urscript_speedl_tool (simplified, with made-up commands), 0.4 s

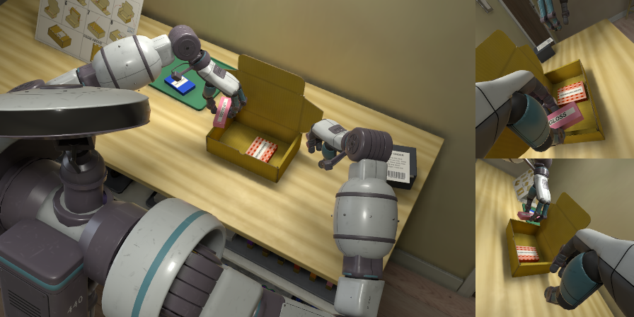R 254 1197 977, -7 98 16, -37 -17 91, 29, tips 22 33 153, 30 83 155, 6 83 154. L -11 1254 1193, 0 100 0, -98 0 19, 31, tips 22 -32 153, 30 -83 155, 6 -85 154. Base. Camera 2206, 2 78 63, 100 -3 0

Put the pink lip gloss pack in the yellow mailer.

right: speedl(in_tool([0.000, 0.000, 0.000, 0.00, 0.00, 0.00]), a=5)
right: rq_move(192)
right: set_thumb([0.000, 0.000, 0.000])
right: set_index([0.000, 0.000, 0.000])
right: set_middle([0.000, 0.000, 0.000])
left: speedl(in_tool([0.030, -0.112, 0.035, 0.00, -0.01, 0.62]), a=5)
left: rq_move(220)
left: set_thumb([0.000, 0.000, 0.000])
left: set_index([0.000, 0.000, 0.000])
left: set_middle([0.000, 0.000, 0.000])
set_base([0.000, 0.000, 0.000])
